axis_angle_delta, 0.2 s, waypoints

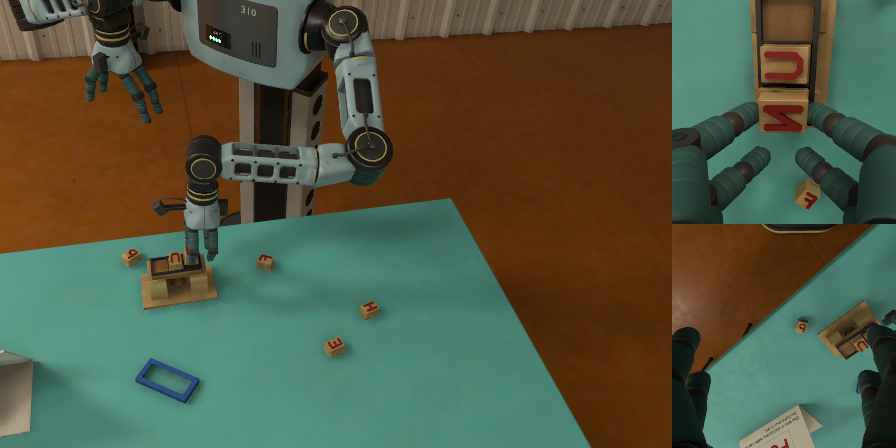R 403 -80 339, 0 0 -100, 0 100 0, 112, tips 19 -66 131, 19 66 131, -19 66 131, -19 -66 131. L 486 134 107, 14 -1 -99, -76 -65 -10, 28, tips 19 22 131, 19 -23 131, -19 -18 130, -19 17 130. Base. Camera 1229 687 1110, -67 -24 -70, -42 90 9

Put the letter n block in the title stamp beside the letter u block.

right position: 0.0 0.1 0.0; rotation: 0.26 -0.96 0.10 0.1
left position: -0.2 0.0 -1.0; rotation: 0.05 0.98 0.17 3.1; gripper: 1.3; thumb: 0.0 -0.3 -0.1; index: 0.0 0.3 -0.1; middle: 0.0 -0.3 0.1; ring: 0.0 0.2 0.1
base: 0.0 0.0 0.0
